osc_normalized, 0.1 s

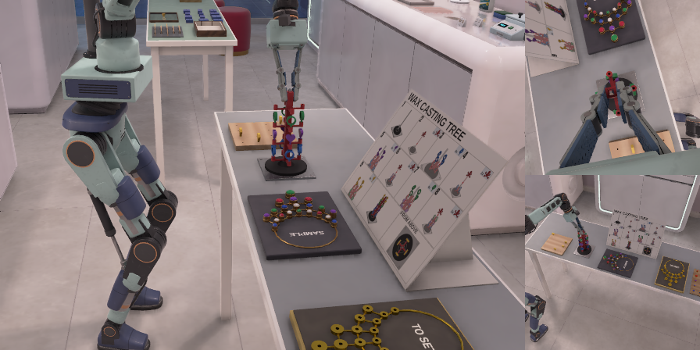R 557 -345 212, 9 -45 -89, -98 -20 0, 15. Base. Camera 516 -1766 658, -1 90 -43, 100 3 3

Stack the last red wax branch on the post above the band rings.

[0.000, 0.000, 0.000, 0.000, 0.000, 0.000, 0.59, 0.000, 0.000, 0.000]
